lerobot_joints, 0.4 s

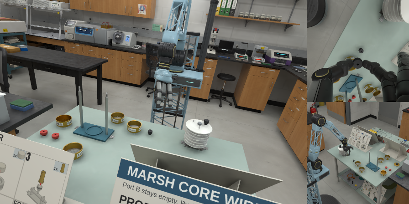R joints -7 14 -8 133 7 17 -37, 590 -6 188, 29 0 -96, 84 49 25, 20, tips 0 -23 176, 30 106 171, 0 20 178, -30 95 176. Torso joints 518. Base. Camera 1526 152 619, -89 -17 -43, -24 96 11
{"j1.pos": -7.0, "j2.pos": 13.8, "j3.pos": -8.4, "j4.pos": 132.7, "j5.pos": 7.2, "j6.pos": 17.1, "j7.pos": -36.5, "grip.pos": 13, "thumb_x.pos": 0.0, "thumb_y.pos": -23.2, "thumb_z.pos": 175.5, "index_x.pos": 30.3, "index_y.pos": 106.3, "index_z.pos": 171.3, "middle_x.pos": 0.0, "middle_y.pos": 20.4, "middle_z.pos": 177.6, "ring_x.pos": -30.3, "ring_y.pos": 95.3, "ring_z.pos": 175.5, "t1.pos": 517.5, "forward.pos": 0.0, "left.pos": 0.0, "turn_left.pos": 0.0}

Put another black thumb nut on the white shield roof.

{"j1.pos": -16.7, "j2.pos": 17.8, "j3.pos": -8.8, "j4.pos": 121.1, "j5.pos": 5.3, "j6.pos": 33.3, "j7.pos": -22.7, "grip.pos": 3, "thumb_x.pos": 0.0, "thumb_y.pos": -15.5, "thumb_z.pos": 172.6, "index_x.pos": 30.3, "index_y.pos": 106.7, "index_z.pos": 171.0, "middle_x.pos": 0.0, "middle_y.pos": 8.7, "middle_z.pos": 173.8, "ring_x.pos": -30.3, "ring_y.pos": 95.4, "ring_z.pos": 175.4, "t1.pos": 517.5, "forward.pos": -0.1, "left.pos": 0.1, "turn_left.pos": 0.0}
